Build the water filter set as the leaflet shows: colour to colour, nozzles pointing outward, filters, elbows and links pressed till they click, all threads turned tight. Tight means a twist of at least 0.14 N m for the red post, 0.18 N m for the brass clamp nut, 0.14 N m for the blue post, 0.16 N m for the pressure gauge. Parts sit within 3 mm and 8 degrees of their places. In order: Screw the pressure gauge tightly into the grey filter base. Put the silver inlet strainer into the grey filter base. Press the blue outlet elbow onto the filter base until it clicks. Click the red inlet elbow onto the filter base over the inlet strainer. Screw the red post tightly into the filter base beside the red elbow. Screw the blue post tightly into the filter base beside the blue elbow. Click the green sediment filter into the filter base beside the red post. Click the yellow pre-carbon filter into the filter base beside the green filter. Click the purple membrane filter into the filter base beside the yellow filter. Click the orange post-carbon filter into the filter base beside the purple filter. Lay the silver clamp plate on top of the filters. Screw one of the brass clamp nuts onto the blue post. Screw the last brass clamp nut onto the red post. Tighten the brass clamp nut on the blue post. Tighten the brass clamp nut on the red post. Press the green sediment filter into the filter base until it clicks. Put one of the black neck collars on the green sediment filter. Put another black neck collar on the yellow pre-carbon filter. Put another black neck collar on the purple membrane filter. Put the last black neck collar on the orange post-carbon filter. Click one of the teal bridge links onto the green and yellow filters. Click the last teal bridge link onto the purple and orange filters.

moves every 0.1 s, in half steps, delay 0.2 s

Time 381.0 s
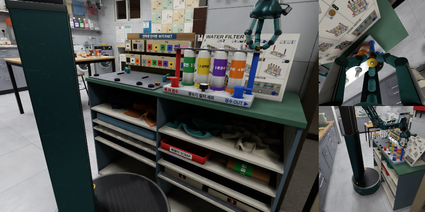C521 R591502422500600499483499402028t500478651i519511651m480512652e522447404

R500498502502440502500t500504498i496498498m505497497
R500500500500500500500t500511494i487492492m515491491
R502500498498562500500t500515492i482490489m520488488
R502498498498606500500t500511495i487492493m516491492
R500498498500622498500t500513493i484491491m519489489
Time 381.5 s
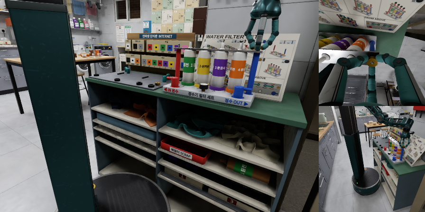C521 R591502422500600500548500412023t500482652i517510651m482511652e534436405

R500498500500624498500t500517491i479488487m523487485
R500498500500624498500t500519490i476486485m526485483
R500498500500624500500t500511495i485491492m516491492
R498496500500624498500t500502499i497498499m503498499
R500496502500588498500t500499500i501500500m499501500
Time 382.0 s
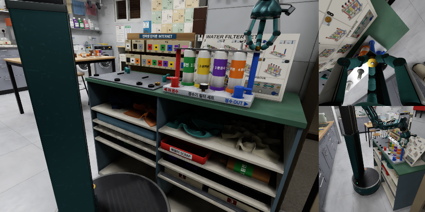C521 R592502422499600499449499414021t500483651i516509651m483510652e517451405

R498498502500496500500t500498500i501501500m499501500
R498500502500416502500t500498500i501501500m498501500
R500502500500380500500t500497500i501501499m498501500
R502502500502376500500t500497500i502501499m497501500
R502500500502376500500
